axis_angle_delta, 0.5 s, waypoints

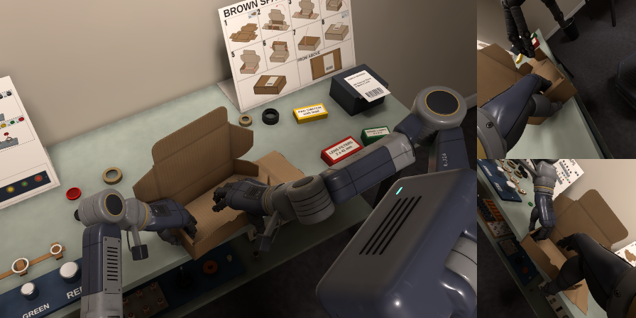R 444 -4 910, 19 3 -98, 87 45 19, 96, tips 15 -12 123, 21 104 125, 4 106 125, -13 106 122, -28 104 102. L 513 116 827, 0 -7 -100, 1 100 -7, 5, tips 15 -45 124, 21 -66 125, 4 -63 124, -12 -61 121, -28 -63 109. Base. Camera -47 258 1758, 57 -31 -76, -50 -87 -2

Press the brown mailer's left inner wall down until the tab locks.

right position: -2.4 8.0 -2.0; rotation: 0.21 -0.17 -0.96 20.4; thumb: 0.0 0.0 0.0; index: 0.0 0.2 0.0; middle: 0.0 0.0 0.0; ring: 0.0 0.0 0.0; little: 0.0 0.0 0.0
left position: 0.0 0.1 0.0; rotation: -0.96 -0.12 0.24 0.1; gripper: 0.0; thumb: -0.1 -1.2 -0.5; index: 0.0 0.9 -0.3; middle: 0.0 0.4 -0.1; ring: 0.0 0.1 0.0; little: 0.0 0.0 0.0
base: 0.0 0.0 0.0
